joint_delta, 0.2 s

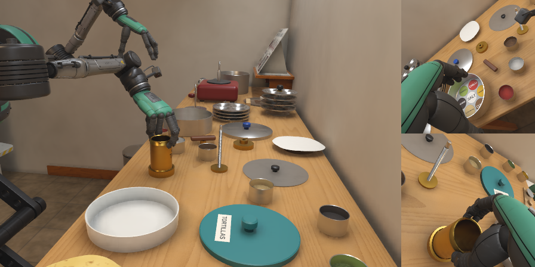R joints 102 -10 -94 72 60 -98 107, 510 143 97, 0 0 -100, 89 -45 0, 54, tips 17 13 124, 24 81 125, 6 82 125, -10 43 56, -22 42 51. L joints -34 77 86 120 92 -98 18, 358 426 296, 0 0 -100, -100 0 0, 96, tips 15 12 123, 21 -106 124, 4 -106 125, -13 -107 122, -28 -104 102. Torso joints 234. Base. Camera 712 -647 384, -11 94 -31, 99 12 2

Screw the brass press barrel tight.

R501511501518495516477502t500500500i500500500m500500500r500500500l500500500 L500500500500500500500500 B500500500
